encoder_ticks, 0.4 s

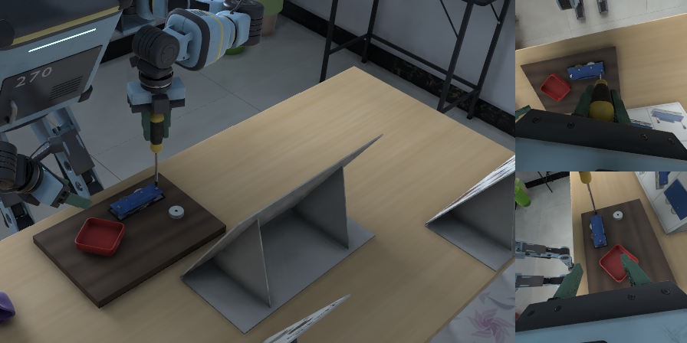R joints 108 65 -81 116 117 -59 -49, 454 -176 925, -1 70 -71, 100 1 0, 70. L joints 123 20 -79 103 -84 101 -119, 453 37 980, 0 -1 -100, 40 92 -1, 29. Torso joints 370. Base. Camera 1439 -730 1895, -52 58 -63, 70 71 8
3276,2783,1131,3363,3378,1382,1489,70,3450,2270,1149,3218,1094,3191,690,29,370,0,0,2048

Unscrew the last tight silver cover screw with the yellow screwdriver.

3276,2783,1131,3363,3378,1382,1489,70,3447,2269,1152,3217,1093,3194,628,0,370,0,0,2048
